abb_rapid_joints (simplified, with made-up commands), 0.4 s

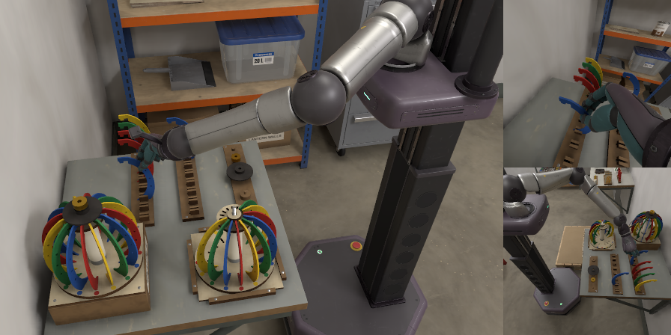R joints -41 96 -57 72 22 23 122, 688 -52 142, 50 -7 -86, -3 -100 6, 0, tips 15 39 124, 24 54 125, 6 54 126, -9 38 59, -21 39 53. Torso joints 923. Base. Camera 593 923 991, -15 -72 -67, -98 19 1
MoveAbsJ [-40.7,96.3,-56.9,71.7,22.3,23.4,122.3], v10, fine, tool0;
g_MoveTo 0.0;
Set_thumb [15.5,39.3,124.1];
Set_index [23.9,53.8,125.3];
Set_middle [6.3,53.5,125.7];
Set_ring [-9.4,37.5,58.7];
Set_little [-21.1,39.2,53.5];
Set_torso [923.1];
Set_base [0.0,0.0,0.0];

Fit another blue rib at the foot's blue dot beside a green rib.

MoveAbsJ [-41.4,90.9,-56.9,75.8,21.4,23.4,119.0], v100, fine, tool0;
Set_thumb [16.4,51.6,119.6];
Set_index [22.6,48.3,123.3];
Set_middle [5.7,46.8,122.6];
Set_ring [-9.5,37.4,58.4];
Set_little [-20.1,40.0,54.2];
